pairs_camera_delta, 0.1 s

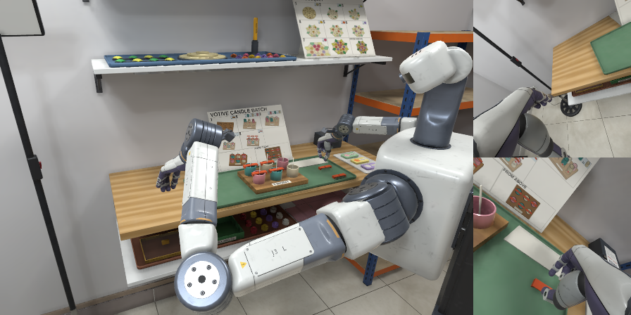R 420 -2 1566, -1 92 39, -40 -36 84, 11, tips 15 28 125, 15 65 125, 7 43 74, -10 41 66, -21 39 59. L -144 98 888, -1 92 39, 73 28 -62, 96, tips 15 12 123, 21 -106 124, 4 -106 125, -12 -107 122, -28 -104 102. Base. Camera 675, 2 -92 -39

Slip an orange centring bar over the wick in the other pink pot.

R: position x=+16 y=+26 z=+22 rotation rx=+0.1 ry=+0.1 rz=+0.1 grip=+1 thumb thumb_x=+0 thumb_y=+0 thumb_z=+0 index index_x=+0 index_y=+0 index_z=+0 middle middle_x=+0 middle_y=+0 middle_z=-1 ring ring_x=+0 ring_y=+0 ring_z=+0 little little_x=+0 little_y=+0 little_z=+0 | L: position x=+0 y=+0 z=+0
